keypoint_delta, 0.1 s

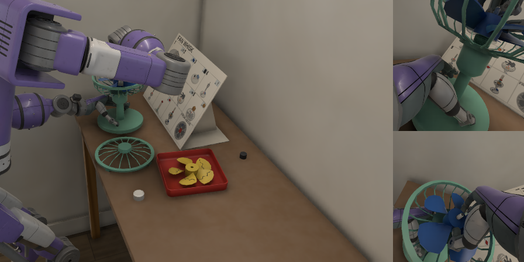R -218 650 1326, 0 100 0, -7 0 100, 21, tips 17 22 107, 17 71 108, 6 45 62, -10 43 56. L -224 781 1324, 86 50 -9, -21 19 -96, 96, tips 18 7 123, 21 -106 124, 4 -106 125, -12 -107 122. Base. Camera 822, 4 53 85, 100 -7 0

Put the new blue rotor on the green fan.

R500500500500501516502501485t500510497i501489496m500500500r500500500 L500504499499501500500501500t492500499m500500500r498502500 B500500500
